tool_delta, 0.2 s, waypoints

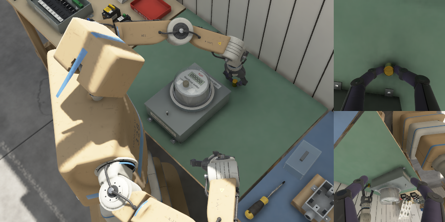R 70 1239 541, -10 85 51, -99 -6 -10, 96, tips 0 -56 146, 0 56 147. L 202 1413 974, 10 98 14, 80 0 -60, 17, tips 0 16 145, 0 -17 146. Base. Camera 1439, -5 86 51, 100 6 0

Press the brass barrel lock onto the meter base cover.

R500500500500500500499t500500500i500500500 L503500480500500500485t500493498i500509497 B501500499
